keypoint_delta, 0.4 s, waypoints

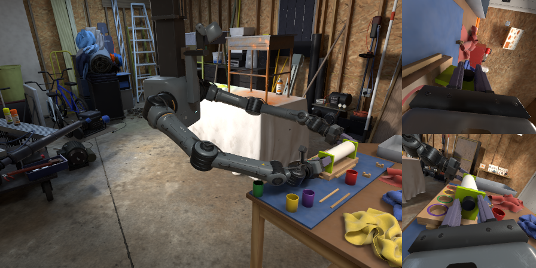R 512 519 1005, 81 1 59, 54 -42 -73, 39. L 724 520 1163, 58 26 -78, 15 -97 -21, 27. Base. Camera 613, -1 35 94, 100 4 0

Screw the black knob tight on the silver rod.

R500500500520481472479520528 L500500500496525505504475494 B500500500
